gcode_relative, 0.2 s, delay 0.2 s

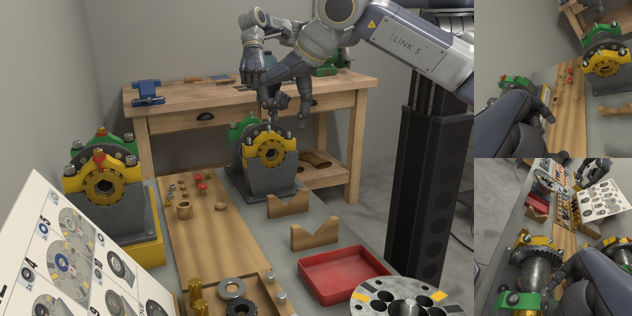R 352 -206 241, 1 -1 -100, 32 95 0, 7, tips 15 31 124, 16 60 125, 7 45 63, -10 42 56, -22 42 51. L 439 200 290, 0 0 -100, -50 87 0, 27, tips 15 -17 124, 15 -76 125, 6 -43 74, -10 -40 66, -22 -39 60. Base. Camera 720 835 505, -25 -89 -39, -96 29 -5

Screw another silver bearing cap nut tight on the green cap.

T1 G91 G1 X-5.0 Y0.2 Z-18.4 A0.0 B0.0 C4.3 S0.0
T2 G91 G1 X0.0 Y0.0 Z0.0 A0.0 B0.0 C0.0 S27.2
